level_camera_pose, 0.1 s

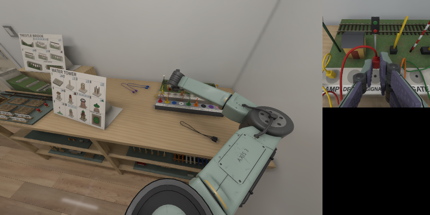R 108 415 666, 14 63 77, 99 0 -17, 11. Base. Camera 532, 0 68 73, 100 0 0
R527604417514563577599500483011 B500500500

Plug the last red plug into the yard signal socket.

R527606417513563576599500483000
